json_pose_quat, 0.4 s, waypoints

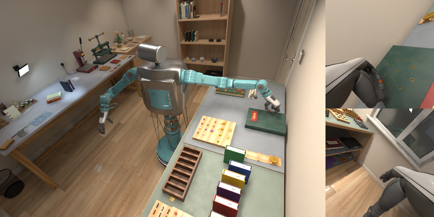R 464 -326 128, 0 0 -100, 100 0 0, 96, tips 15 -12 123, 21 106 124, 4 106 125. L -28 823 73, 1 3 -100, -36 -93 -3, 2, tips 18 -34 106, 18 -58 108, 6 -44 68. Base. Camera 1102 554 1014, -67 -38 -63, -37 92 -15
{"right": {"position": [0.464, -0.326, 0.128], "rotation": [0.000, 0.707, 0.707, 0.000], "gripper": 0.096, "thumb": [0.015, -0.012, 0.123], "index": [0.021, 0.106, 0.124], "middle": [0.004, 0.106, 0.125]}, "left": {"position": [-0.028, 0.823, 0.073], "rotation": [0.017, -0.983, 0.183, -0.002], "gripper": 0.002, "thumb": [0.018, -0.034, 0.106], "index": [0.018, -0.058, 0.108], "middle": [0.006, -0.044, 0.068]}, "base": [0.000, 0.000, 0.000]}

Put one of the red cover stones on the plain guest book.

{"right": {"position": [0.464, -0.326, 0.129]}, "left": {"position": [-0.022, 0.821, 0.064], "rotation": [0.018, -0.983, 0.185, -0.002], "gripper": 0.000, "thumb": [0.018, -0.034, 0.105], "index": [0.019, -0.054, 0.106], "middle": [0.006, -0.044, 0.067]}, "base": [0.000, 0.000, -0.001]}
